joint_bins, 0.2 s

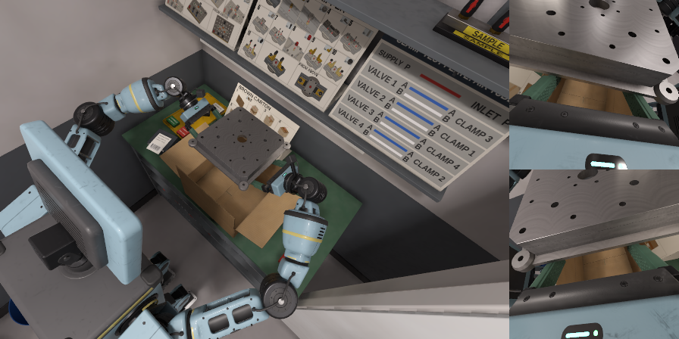R joints 110 37 -77 63 -42 79 124, 575 -147 1289, 2 85 -53, 100 -4 -3, 110. L joints 115 34 -87 67 -36 70 124, 573 100 1288, 3 -85 -52, -100 -5 1, 110. Torso joints 504. Base. Camera 181 -333 2038, 44 25 -87, 65 -76 11

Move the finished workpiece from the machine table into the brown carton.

128 129 128 129 128 128 129 255 128 129 128 129 128 127 129 255 128 134 128 128
